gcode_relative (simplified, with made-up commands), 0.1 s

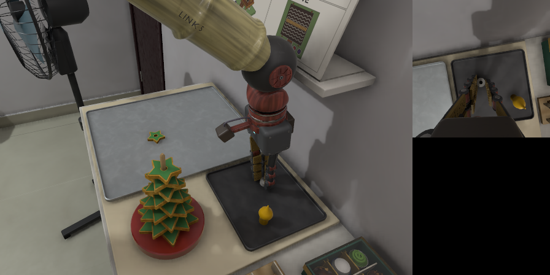R 819 -98 41, 19 -2 -98, -13 -99 -1, 21. Camera 518 -402 497, 34 68 -65, 91 -41 4

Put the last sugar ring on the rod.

G91 G1 X0.0 Y0.0 Z0.0 A0.0 B0.0 C0.0 S16.9
